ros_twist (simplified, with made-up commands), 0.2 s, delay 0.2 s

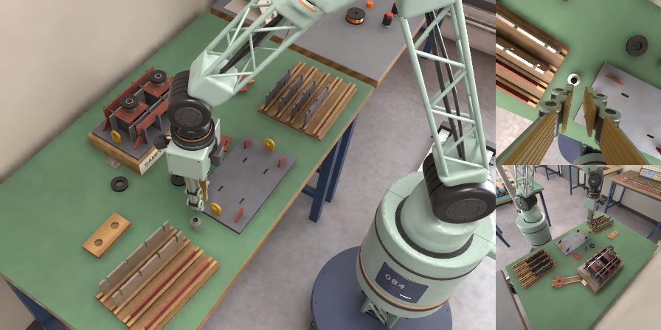R 343 -507 950, 0 0 -100, -95 -30 0, 19. Base. Camera 878 -60 2001, -52 -31 -80, -54 84 3

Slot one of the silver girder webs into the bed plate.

twist: {linear: {x: 0.206, y: -0.067, z: -0.002}, angular: {x: 0.03, y: 0.01, z: 1.33}}
gripper: {position: 0.019}
cmd_vel: {linear: {x: 0.000, y: 0.000}, angular: {z: 0.00}}
